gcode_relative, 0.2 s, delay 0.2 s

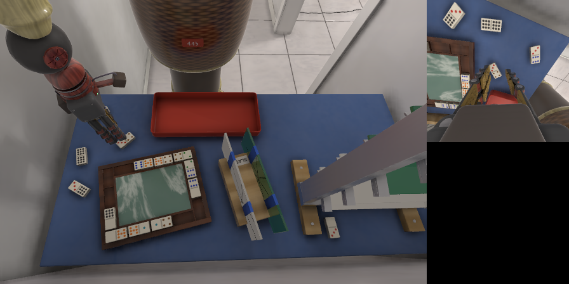R 426 -219 827, 0 4 -100, -93 -36 -2, 39. Base. Camera 719 15 1374, -41 5 -91, 5 100 4

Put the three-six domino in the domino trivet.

G91 G1 X-28.8 Y-22.2 Z-5.6 A-0.4 B-0.3 C3.0 S39.3
